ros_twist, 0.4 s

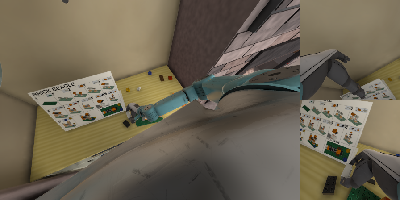R 367 -34 777, 6 50 -86, 99 -12 0, 27, tips 15 16 124, 17 72 125, 6 44 63. L 542 -31 1323, 0 0 -100, -100 0 0, 96, tips 15 12 123, 21 -106 124, 4 -106 125. Base. Camera 99 -34 1416, 40 -25 -88, -53 -85 0

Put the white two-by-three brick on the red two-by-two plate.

right_twist: {linear: {x: 0.030, y: -0.061, z: 0.000}, angular: {x: -0.49, y: 0.06, z: 0.00}}
right_gripper: {position: 0.012}
right_thumb: {thumb_x: 0.000, thumb_y: 0.000, thumb_z: 0.000}
right_index: {index_x: 0.000, index_y: 0.000, index_z: 0.000}
right_middle: {middle_x: 0.000, middle_y: 0.000, middle_z: 0.000}
left_twist: {linear: {x: 0.000, y: 0.000, z: 0.000}, angular: {x: 0.00, y: 0.00, z: 0.00}}
left_gripper: {position: 0.096}
left_thumb: {thumb_x: 0.000, thumb_y: 0.000, thumb_z: 0.000}
left_index: {index_x: 0.000, index_y: 0.000, index_z: 0.000}
left_middle: {middle_x: 0.000, middle_y: 0.000, middle_z: 0.000}
cmd_vel: {linear: {x: 0.000, y: 0.000}, angular: {z: 0.000}}
